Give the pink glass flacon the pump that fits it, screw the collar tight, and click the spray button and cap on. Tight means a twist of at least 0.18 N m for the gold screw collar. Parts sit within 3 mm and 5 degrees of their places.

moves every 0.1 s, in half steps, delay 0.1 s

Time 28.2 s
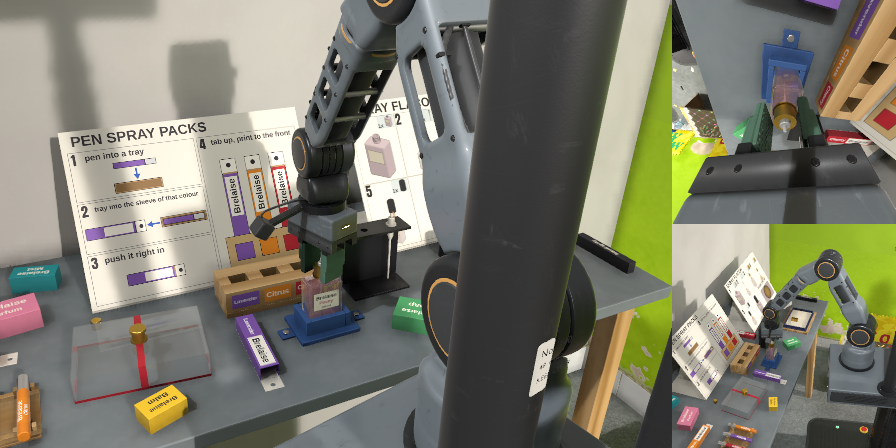C526 R495622453499600500422499562034e519509401

R500500500501384498500
R500500500500384500500
R500500500500384500500
R500500500501384498500
R500500500501384498500
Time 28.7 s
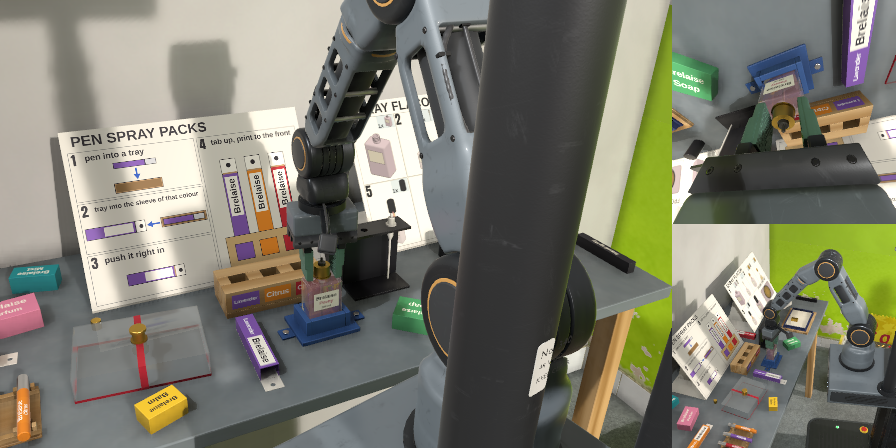C526 R495622452499600500408500462034e519509401

R500500500501384498500
R500500500501382498500
R500500500500384500500
R500500500500384500500
R500500500501384498500
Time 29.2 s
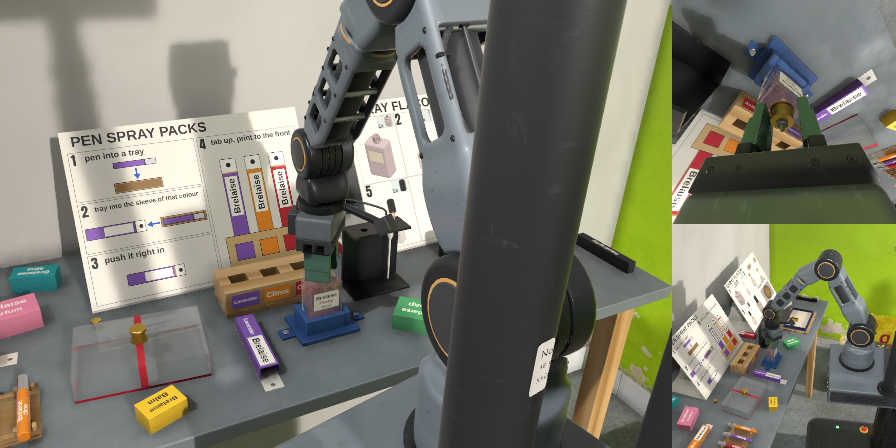C526 R495622452500600500488500401034e519510401

R500498500501384498500
R500498500501384498500
R502500501500392500467
R500500500500430500500
hold
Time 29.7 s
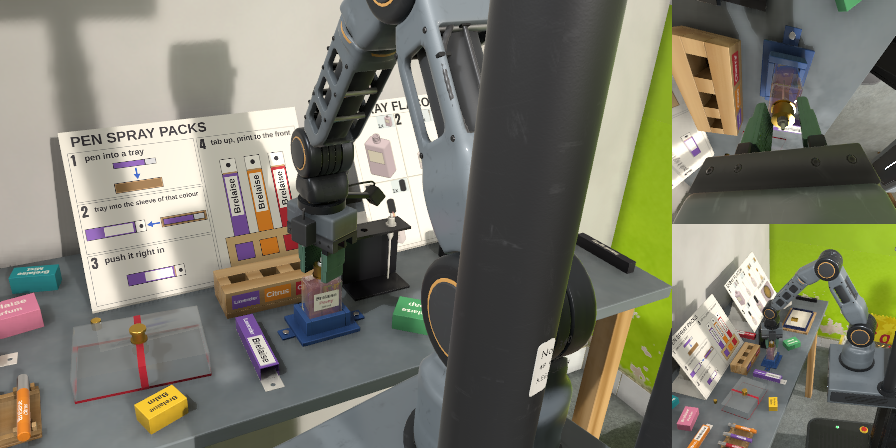C526 R495622452500600500580500440034e519509401

R500500500500496500500
hold
hold
hold
hold
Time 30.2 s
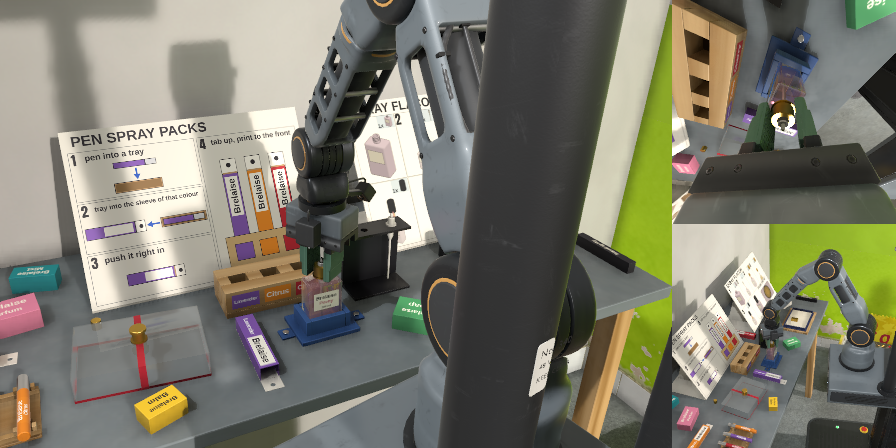C526 R495622452500600500586500449028e519509401

hold
hold
R500500500500546500500
R500500500500594500500
R500500500500616500500
R500500500500616500500
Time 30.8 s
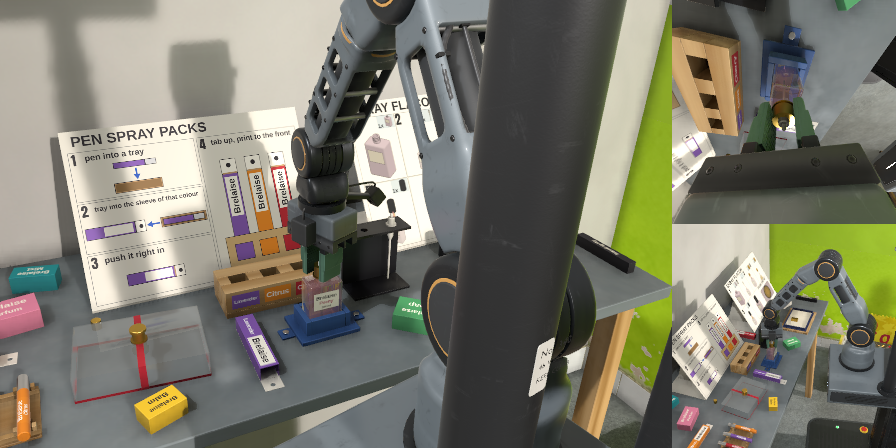C526 R495622453500600500565500424025e519510401

R500500500499616502500
R500500500499616502500
R501500498497616501500
R501502498497616501500
R501502498500616500500
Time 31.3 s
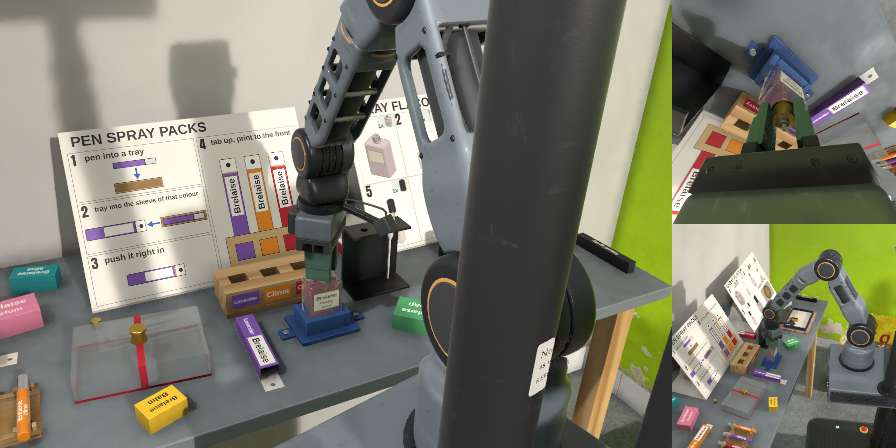C526 R495622453500600500466500406025e519510401

R501502498500616500500
R500502500499618502500
R500502500497618501500
R498502499497616501500
R498502499500616500500
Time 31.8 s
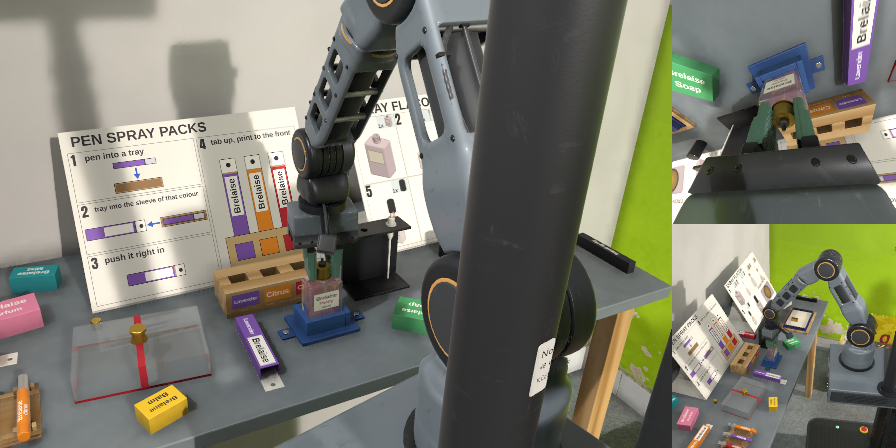C526 R495622453500600500404500473025e519510401

R499502497500616500500
R499502497499618502500
R500502500499616502500
R500502500500616500500
R498502499500616500500
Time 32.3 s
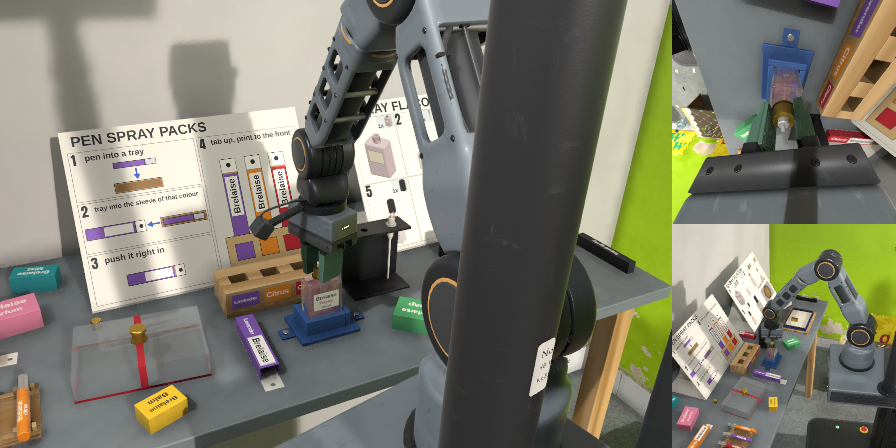C526 R495622453500600500430500571025e519510401

R498502499500618500500
R498502499499616502500
R500502500499616502500
R500502500499616502500
R500502500500608500500
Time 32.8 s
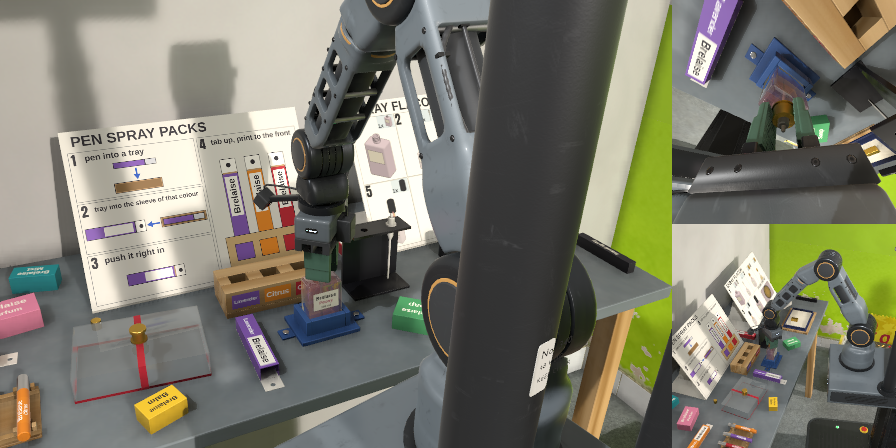C526 R495622453500600500527500596025e519510402

R499502497500570500500
R498500499500528500500
hold
hold
R500500500499498502515
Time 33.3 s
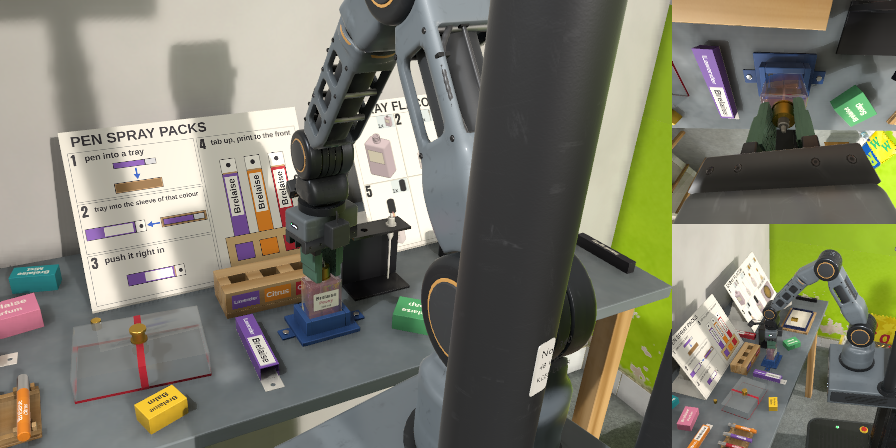C526 R495622453500600501579499561025e519510401

R500500500499498502509
hold
hold
R500500500500492500500
R500500500500452500500
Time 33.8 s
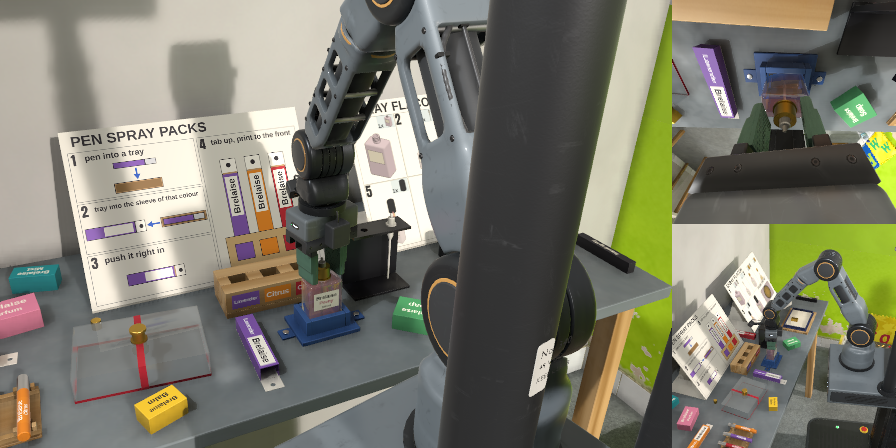C526 R495622453500600500578500562040e519510402

R500500500501406498500
R500500500501382498500
R500500500501376498500
R500500500500376500500
R500500500500378500500
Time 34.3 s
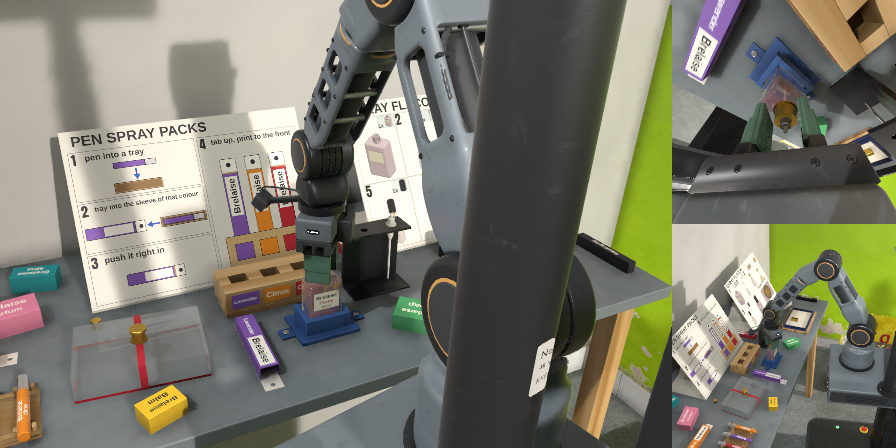C526 R495622453500600501511499599034e519510401

R500500500501376498500
R500500500501376498500
R500500500500378500500
R500500500498378499500
R500500500501376498500
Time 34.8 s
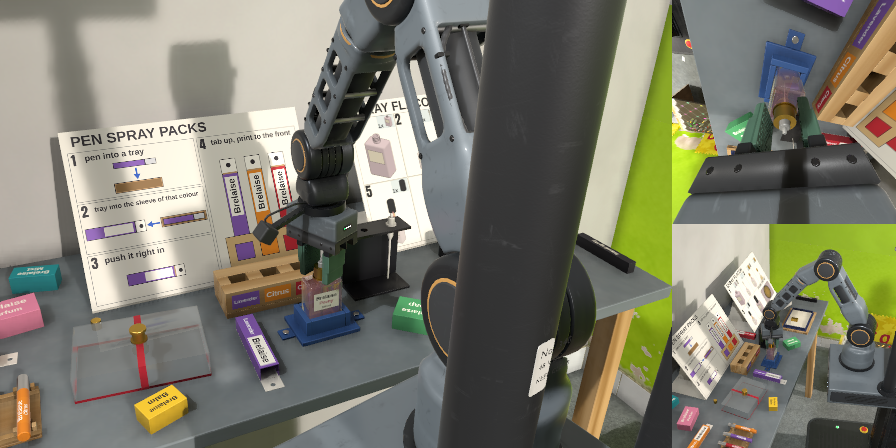C526 R495622452500600500422500562034e519510402

R500500500501376498500
R500500500500378500500
R500500500500378500500
R500500500501376498500
R500500500501376498500
